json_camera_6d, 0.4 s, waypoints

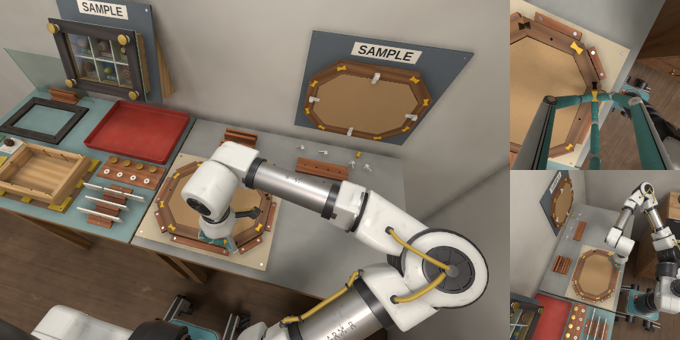R -82 196 678, -1 55 84, -38 77 -51, 5, tips 0 -10 199, 8 4 199, -6 3 199. Base. Camera 1583, 1 -55 -84
{"arm": {"position": [-0.082, 0.196, 0.678], "rotation": [0.925, 0.322, -0.201, -0.379, 0.771, -0.511], "gripper": 0.005, "thumb": [0.000, -0.010, 0.199], "index": [0.008, 0.004, 0.199], "middle": [-0.006, 0.003, 0.199]}, "base": [0.000, 0.000, 0.000]}

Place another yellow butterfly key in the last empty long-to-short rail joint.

{"arm": {"position": [-0.070, 0.200, 0.688], "rotation": [0.924, 0.324, -0.203, -0.382, 0.770, -0.510], "gripper": 0.000, "thumb": [0.000, 0.000, 0.195], "index": [-0.006, -0.004, 0.193], "middle": [0.008, -0.004, 0.193]}, "base": [0.000, 0.000, 0.000]}
